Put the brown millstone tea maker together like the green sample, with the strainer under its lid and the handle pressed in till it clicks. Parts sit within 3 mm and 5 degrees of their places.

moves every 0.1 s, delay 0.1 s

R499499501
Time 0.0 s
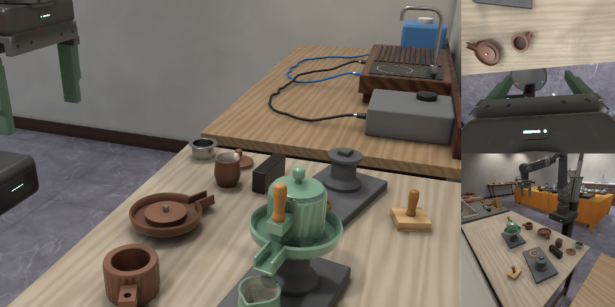C524 R444552392500600500466500406110e385458454

B502503500
B509511500
R501500501 B518522500
B526533500
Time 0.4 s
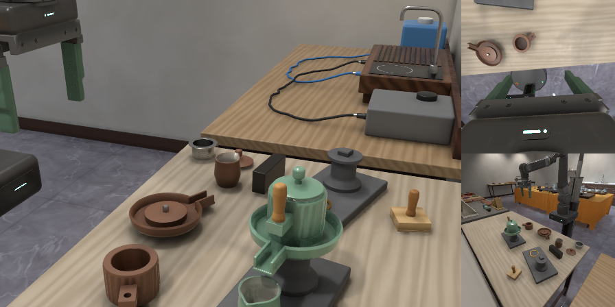C524 R446552393500600500466500406110e387458455

B532541500
B536546500
B538548500
B537548500
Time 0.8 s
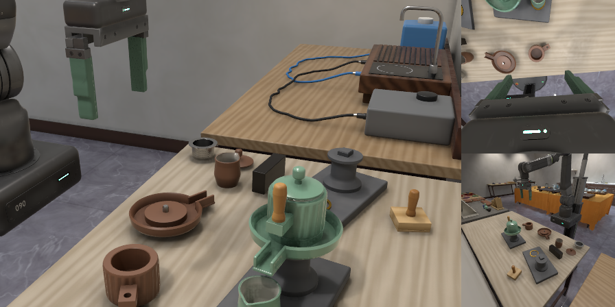C524 R467552406500600500466500406110e404458466

B535545500
B530538500
B524530500
B515519500
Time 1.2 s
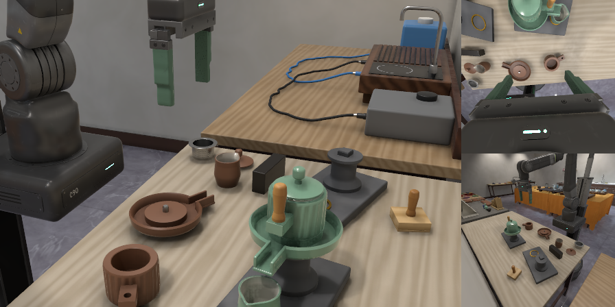C524 R487552419500600500466500406110e425458479

B507509500
hold
hold
hold
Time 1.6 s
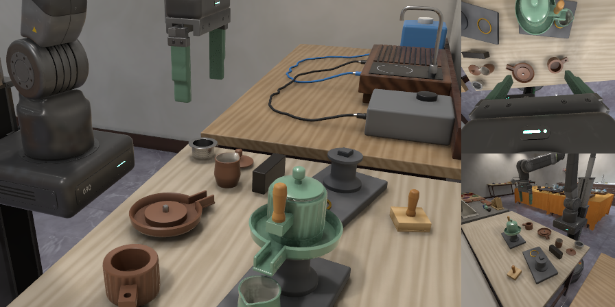C524 R490552421500600500466500406110e430458483

hold
hold
hold
hold
R500502510500498500500
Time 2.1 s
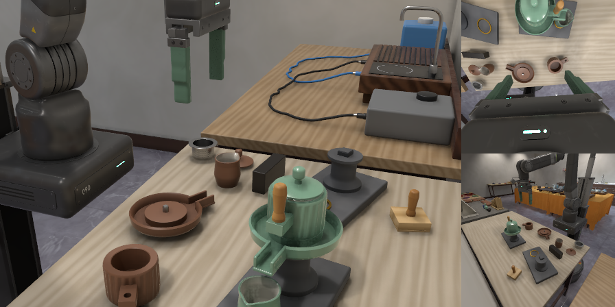C524 R490552421500600500466500406110e431458482

R502505520500496500500
R503513531500493500500
R504521537500491500470
R504526541500491500500
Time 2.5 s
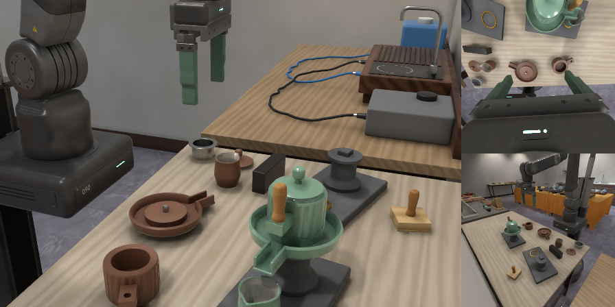C524 R491556430500600500473500404110e429457485

R505528542500490500500
R505529543500490500500
R505530543500490499500
R504530542500490499500
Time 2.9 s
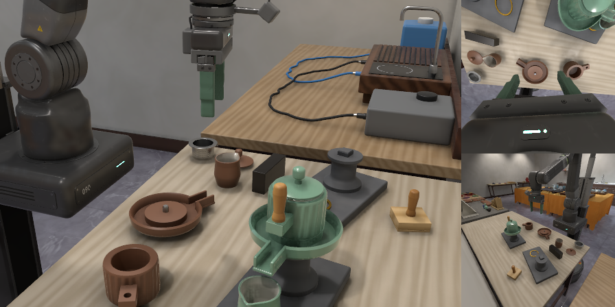C524 R493568448499600500488500401080e430457489

R504530542501490500500
R504530542501490500500
R505530541500490500500
R505530541500490500500
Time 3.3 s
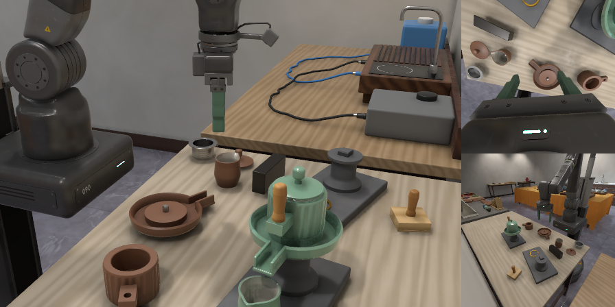C524 R495582466500600500503500400080e434458493

R505530542501490500500
R504530542501490499500
R504529541501490499500
R504526538501491500500
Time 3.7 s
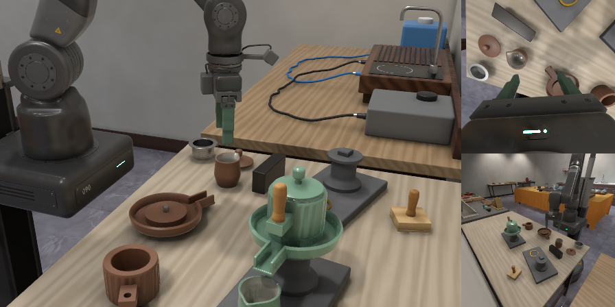C524 R497595484500600500518500402080e444461498

R504522533500492500500
R502516524500494499500
R501510516501496499500
R500505508501498500500
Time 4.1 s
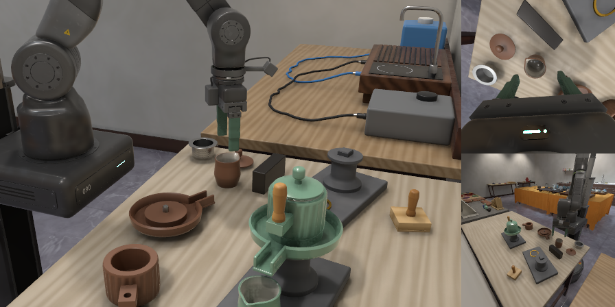C524 R499604496500600499528499404080e453465505

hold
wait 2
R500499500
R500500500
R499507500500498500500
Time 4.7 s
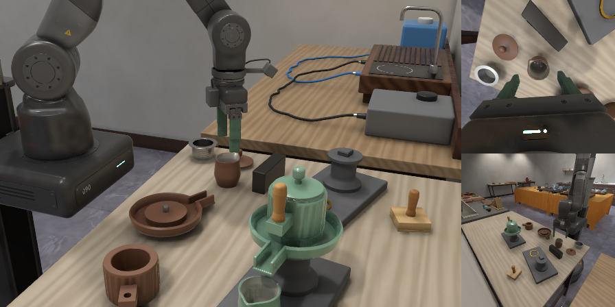C524 R499604498500600500529500404080e455465506

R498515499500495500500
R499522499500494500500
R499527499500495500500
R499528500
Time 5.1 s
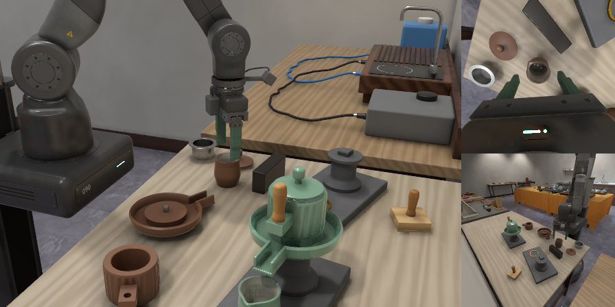C524 R499610498500600500534500406080e460468507

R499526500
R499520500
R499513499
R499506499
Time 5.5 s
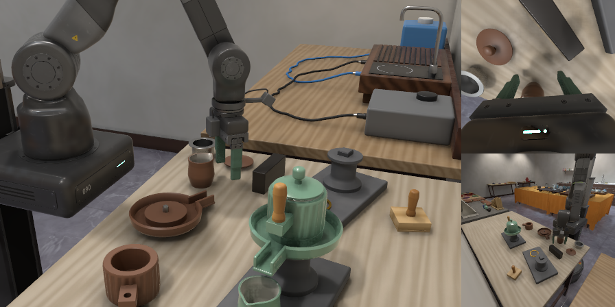C524 R499621498499600500536500407080e471475509

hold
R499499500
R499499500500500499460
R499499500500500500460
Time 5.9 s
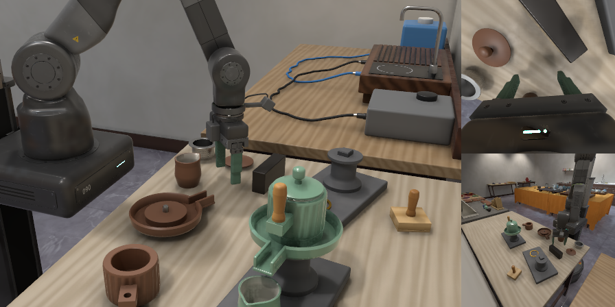C524 R499623498500600500536500407080e473476509

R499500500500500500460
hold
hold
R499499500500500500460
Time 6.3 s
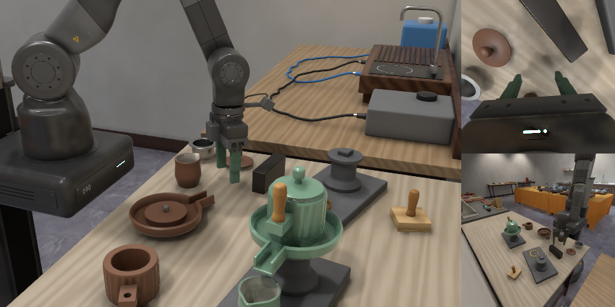C524 R499623498500600500536500407059e473477510

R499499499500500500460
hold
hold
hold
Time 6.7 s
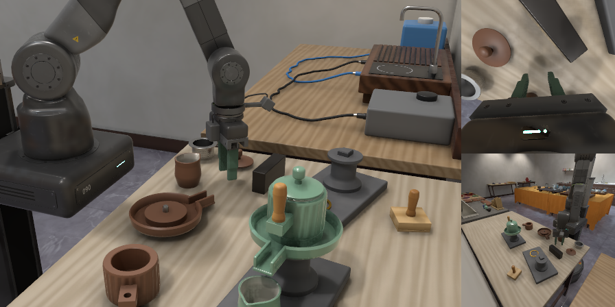C524 R499623498500600500536500407034e473476509

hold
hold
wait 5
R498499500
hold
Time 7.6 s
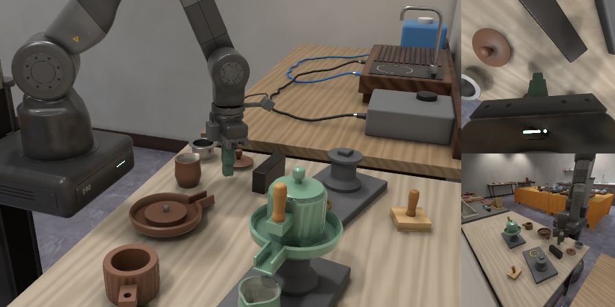C524 R499623498500600500536500407000e473476509

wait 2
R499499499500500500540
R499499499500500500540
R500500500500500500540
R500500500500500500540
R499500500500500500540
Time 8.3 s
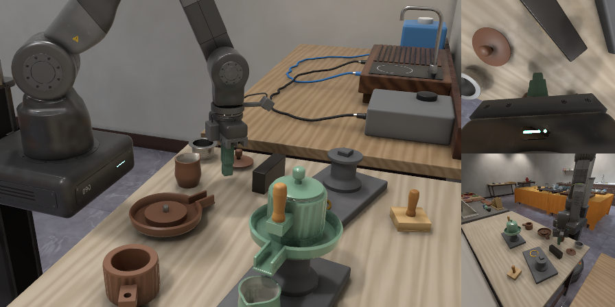C524 R499623498500600500536500407000e473476509

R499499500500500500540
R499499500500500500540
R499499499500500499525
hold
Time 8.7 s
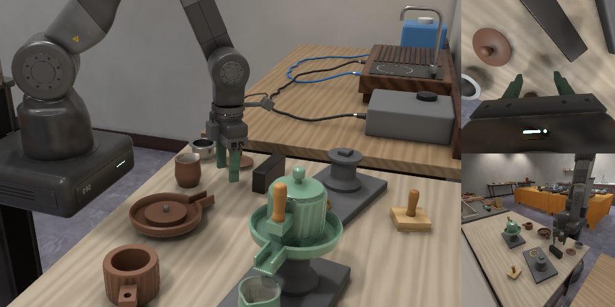C524 R499623498500600500536500407075e472476510

hold
hold
hold
R499489500
R499477500500499500500
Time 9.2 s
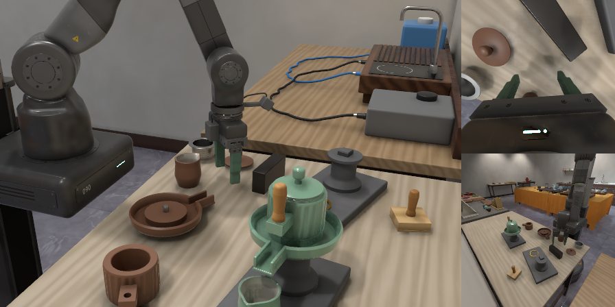C524 R499623497500600500536500407080e472476509

R499469500500498500500
R498467500500495500500
R494464500500485500500
R487463499500474500500
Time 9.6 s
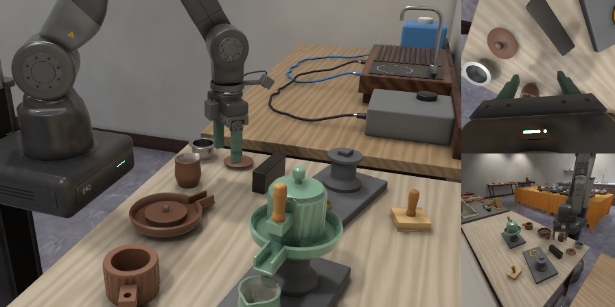C524 R498609498500600500542500409080e461469507

R473472499500468501500
R461486499500467501500
R460502499500470500500
R466512498500473500500
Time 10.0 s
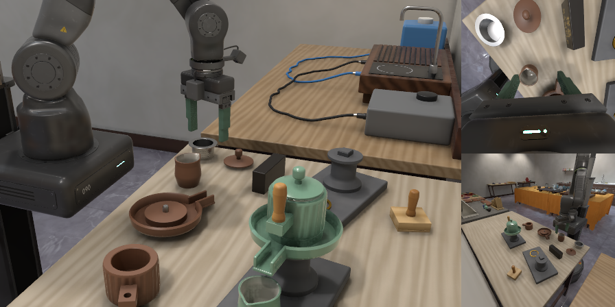C524 R486600497500600500578500438080e443461505

R477515499500479500500
R486513499500486500500
R493507499
R498502500500498501500
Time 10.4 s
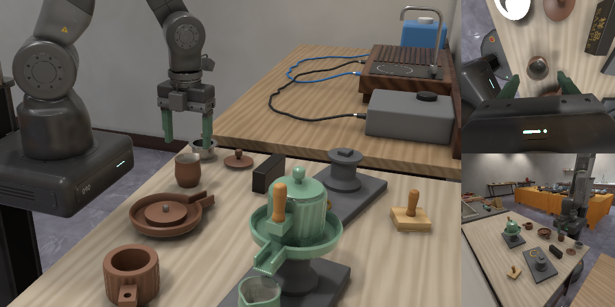C524 R477606497500600500592499461080e444461506

R500500500
hold
hold
hold
R499506500500498499500
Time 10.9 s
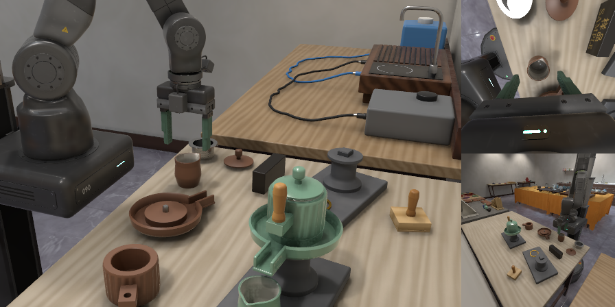C524 R477606497500600500592500462080e445461506

R499514500500495499500
R500522500500494500500
R501526500500495500500
R500526500
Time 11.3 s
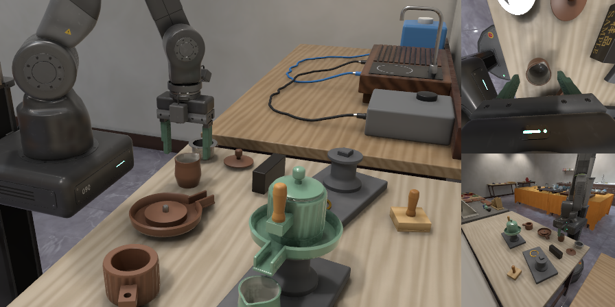C524 R477613497500600500595500468080e452464508

R499523499
R499518499
R499512500
R499505500
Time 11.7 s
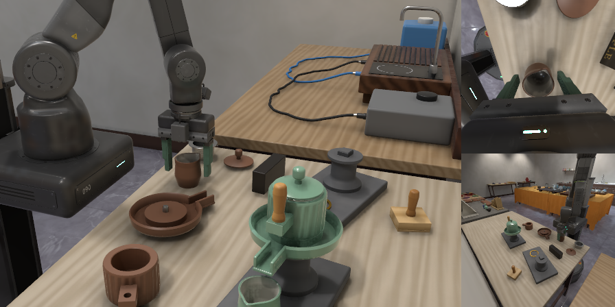C524 R477622497500600500595500469080e466472511

hold
hold
R499500500501500500460
R500500500501500500460
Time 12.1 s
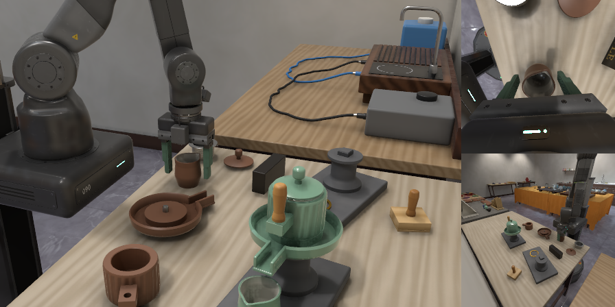C524 R477623497500600500595500469080e468473512

R500500500500500500460
hold
R499500500500500500460
R499500499500500500490
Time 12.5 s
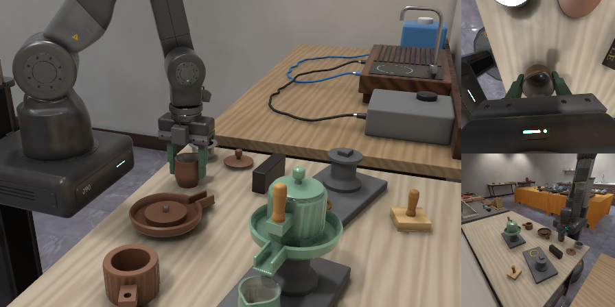C524 R477623497500600500595500469056e468473512

R500500499500500500490
R500500500500500500490
hold
R499500500
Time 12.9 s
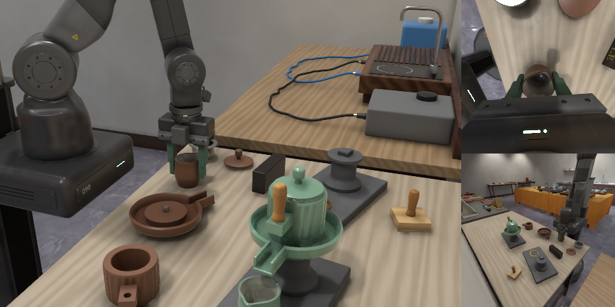C524 R477623497500600500595500469056e468474511

hold
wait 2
R499491499500504500500
R501483499500509500500
R504477497500518500500
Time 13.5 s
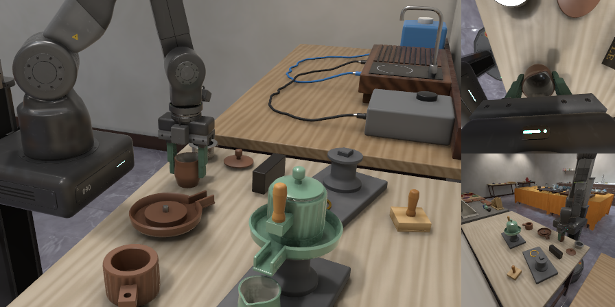C524 R477622497500600500594500467056e466472511

R509475495500526500500
R514476493500531500500
R518478491500533500500
R522481489500533500500
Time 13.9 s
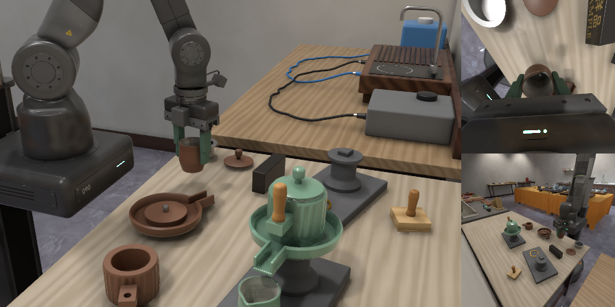C524 R481612495500600500577500437056e455465507

R523483488500533500500
R524485488500533500500
R525486488500533500500
R526488487500533500500
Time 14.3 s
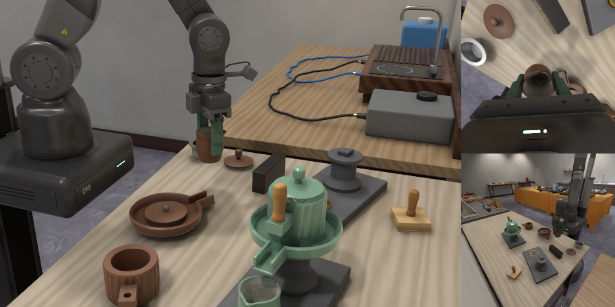C524 R491604490500600500538500408056e451463502

R526489487500533500500
R526490487500533500500
R526490487500533499500
R526491487499533499500
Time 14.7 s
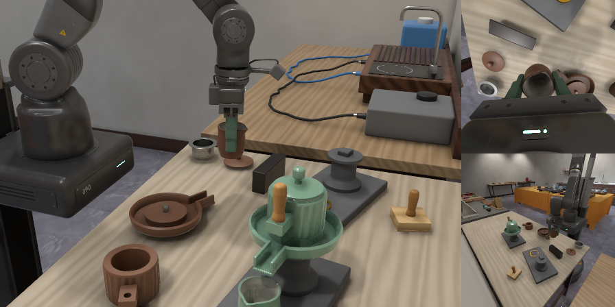C524 R502600485499600500490500401056e453464499

R526492487499533500500
R526493487500534500500
R527494487500533500500
R527495487500533500500
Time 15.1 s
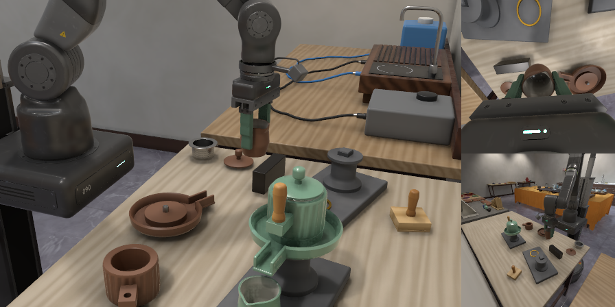C524 R514596479500600500443500418056e458466497

R527495487500533499500
R526495487500533499500
R526496487500533499500
R527498487500533500500
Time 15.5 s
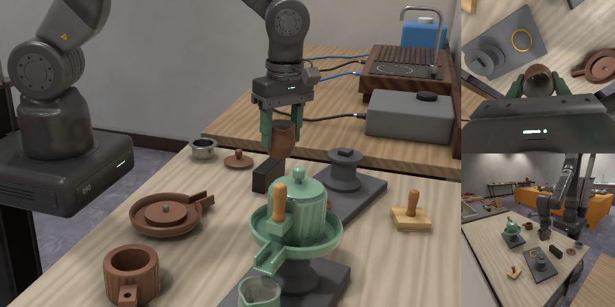C524 R526595474500600500411500454056e464470494

R527500486500533500500
R524501487500530500500
R520502490500526499500
R515502493499520499500
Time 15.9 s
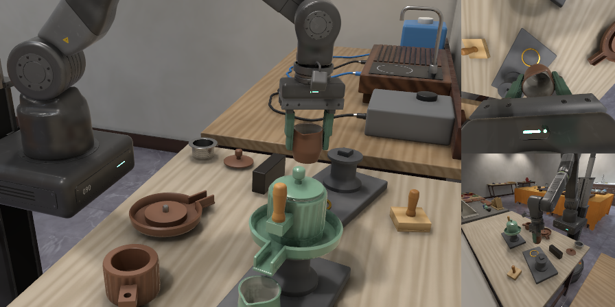C524 R538595468499600500400499500056e472475491

R510502495500514499500
R504501497500507500500
R500500499
hold
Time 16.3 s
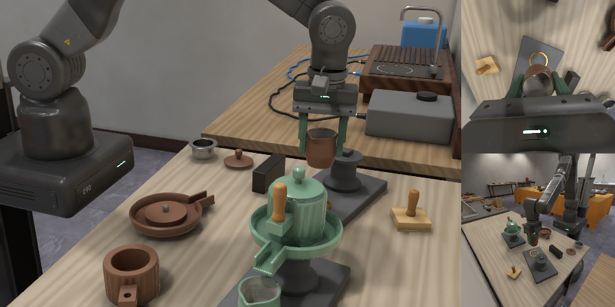C524 R543596466500600500403500522056e475478490

hold
R499506500
R499514500
R498522500
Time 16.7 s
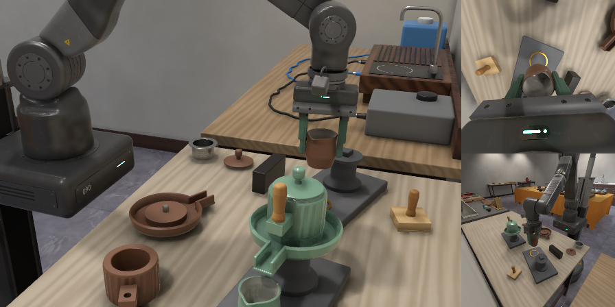C524 R543597466500600500403500522056e476479490

R498527500
R498529500
R499528500
R499523500
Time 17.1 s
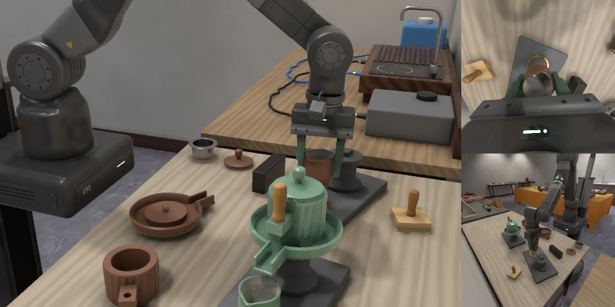C524 R542608466500600500403500522056e482484489

R499517500
R499513500
R499509500
R499505500
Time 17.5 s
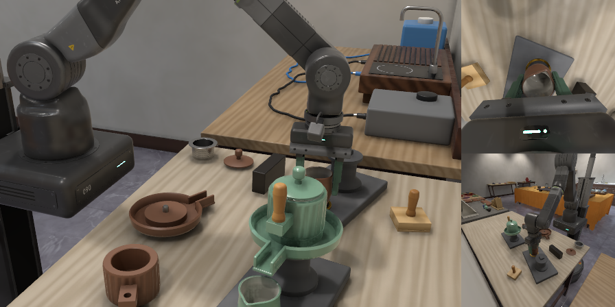C524 R542617466500600500403500522056e486488489

hold
hold
R499500500500500500516
hold
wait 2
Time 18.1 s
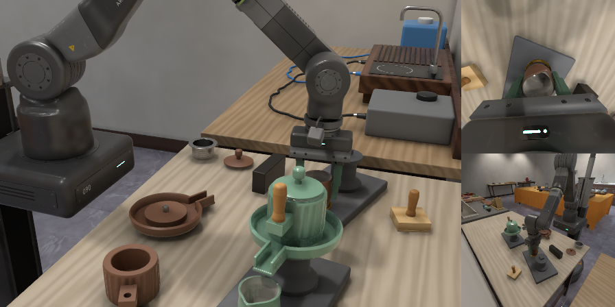C524 R542618466500600500403500522056e487489489

hold
hold
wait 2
R499488500
R499478500
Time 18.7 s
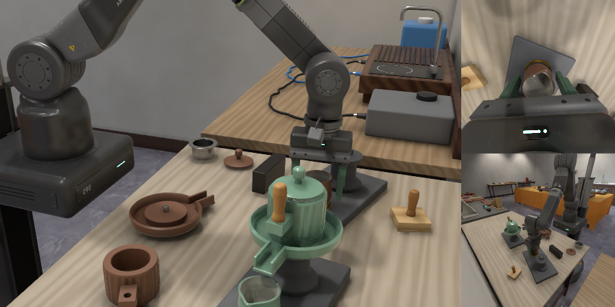C524 R542618466500600500403500522072e487489489

R498471500
R495470499
R481474497500499500500
R466480495500498500517
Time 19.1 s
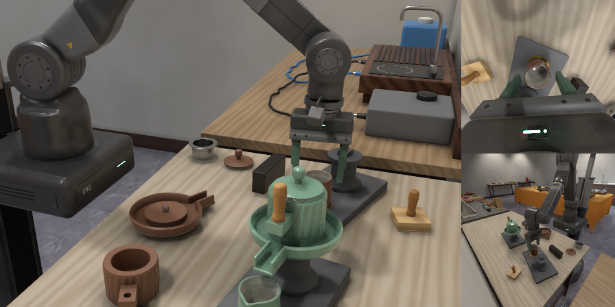C524 R542607466500600500403500522072e481483489

R455486493500497500500
R450490493500497500500
R448494492500497500500
R448496492500497500500
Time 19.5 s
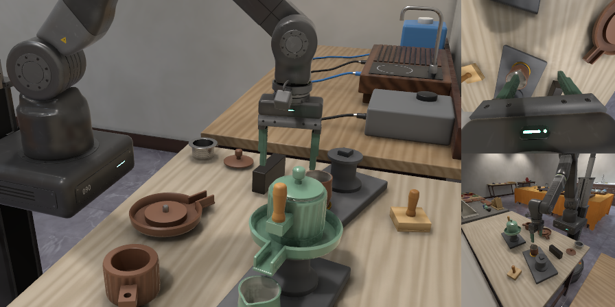C524 R524601463500600500402500519089e468473488

R449499492500497500500
R449501493500497500500
R448504493500497501500
R449506493500497501500
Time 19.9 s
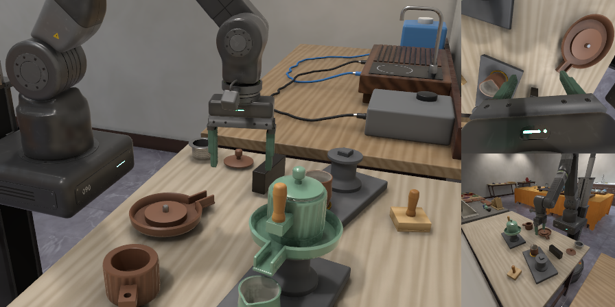C524 R503601460501600500401501514089e456466487

R450510492500497500500
R452514493500497500500
R458518494500497501500
R467520495
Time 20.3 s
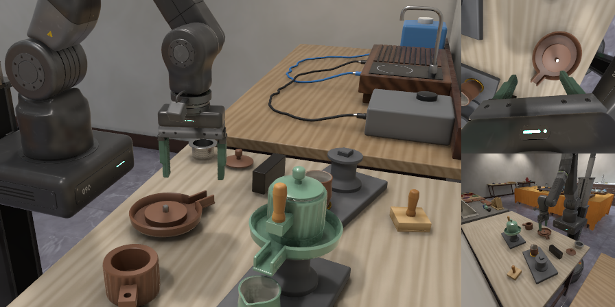C524 R481605456501600501400501510089e450464484

R478519497499498500500
R486515498
R493507500
R497502500
